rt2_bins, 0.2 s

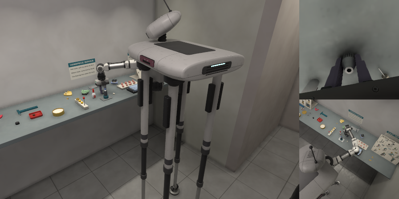R 753 210 867, -1 0 -100, 3 -100 0, 26. Base. Camera -812 691 1595, 76 -47 -45, -52 -85 1

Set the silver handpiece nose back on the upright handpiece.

0 128 129 139 128 128 133 255 128 128 128
